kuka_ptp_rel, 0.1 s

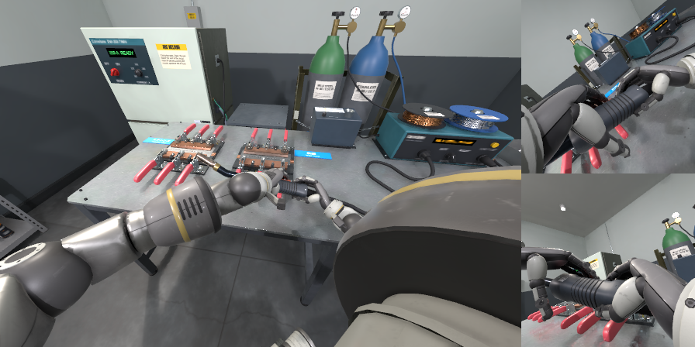R joints -23 30 23 109 -5 26 94, 458 -382 130, 79 58 -21, 57 -55 61, 35, tips 9 13 104, 17 61 105, 3 59 105, -11 56 102, -23 58 92. L joints 82 -6 -93 87 -147 38 -127, 475 -330 144, 6 -38 -92, -45 81 -37, 78, tips 13 5 104, 17 -86 105, 3 -84 105, -10 -84 102, -23 -82 89. Torso joints 232. Head -36 40. Camera 193 -50 541, 62 -45 -64, -58 -81 0

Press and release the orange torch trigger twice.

R: GRIP(19.4)
L: GRIP(74.6)
